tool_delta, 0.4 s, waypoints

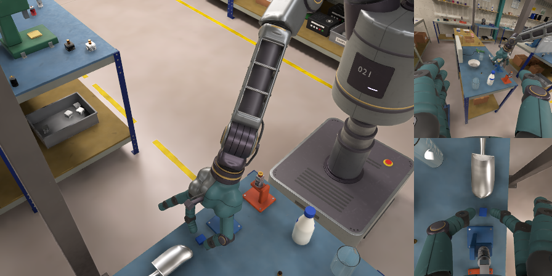R -14 994 565, -27 94 -21, -66 -3 75, 39, tips 0 -36 231, 37 143 223, 0 32 235, -37 139 225. L 594 666 568, -91 24 -32, -36 -15 92, 202, tips 0 120 232, 37 -117 234, 0 -117 234, -37 -117 234. Camera 1793, 0 72 69, 100 0 0

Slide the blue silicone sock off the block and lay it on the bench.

R513502422499500499531t500484500i500520484m500516500r500524483 L500500500500500500500
